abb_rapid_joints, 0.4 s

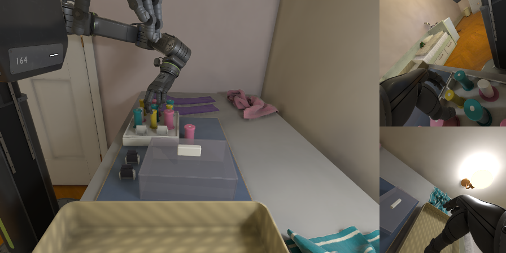R joints -14 128 25 112 102 -53 42, 502 -298 1134, 0 0 -100, 100 0 0, 81, tips 13 -10 103, 18 89 104, 3 90 105, -11 90 102, -24 88 86. L joints 76 41 -86 98 114 -66 -60, 442 67 891, -6 -2 -100, 33 94 -4, 49, tips 12 -9 104, 20 -70 105, 6 -70 105, -8 -34 52, -18 -33 47. Torso joints 687. Base. Camera 630 -569 1143, -10 90 -43, 99 13 5
T_ROB_R: MoveAbsJ [-14.2,127.6,24.8,111.6,102.4,-52.7,41.8], vmax, fine, tool0;
T_ROB_R: g_MoveTo 80.6;
T_ROB_R: Set_thumb [12.5,-10.3,103.3];
T_ROB_R: Set_index [17.7,89.0,104.3];
T_ROB_R: Set_middle [3.3,89.6,105.3];
T_ROB_R: Set_ring [-10.5,89.9,102.2];
T_ROB_R: Set_little [-23.7,87.8,85.8];
T_ROB_L: MoveAbsJ [76.0,40.5,-86.1,98.0,113.9,-65.9,-60.0], vmax, fine, tool0;
T_ROB_L: g_MoveTo 48.6;
T_ROB_L: Set_thumb [12.5,-8.9,104.3];
T_ROB_L: Set_index [19.8,-70.1,104.9];
T_ROB_L: Set_middle [5.5,-70.1,105.1];
T_ROB_L: Set_ring [-7.9,-33.7,52.5];
T_ROB_L: Set_little [-18.0,-33.0,47.5];
Set_torso [687.2];
Set_base [0.0,0.0,0.0];

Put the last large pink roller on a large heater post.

T_ROB_R: MoveAbsJ [-14.2,127.6,24.8,111.7,102.4,-52.7,41.8], vmax, fine, tool0;
T_ROB_L: MoveAbsJ [77.3,27.2,-82.8,73.0,115.2,-71.1,-67.7], vmax, fine, tool0;
T_ROB_L: g_MoveTo 49.0;
T_ROB_L: Set_thumb [12.9,-8.4,103.8];
T_ROB_L: Set_index [19.7,-70.4,104.8];
T_ROB_L: Set_middle [5.5,-71.0,105.0];
T_ROB_L: Set_ring [-7.9,-33.6,54.8];
T_ROB_L: Set_little [-17.5,-32.5,49.7];
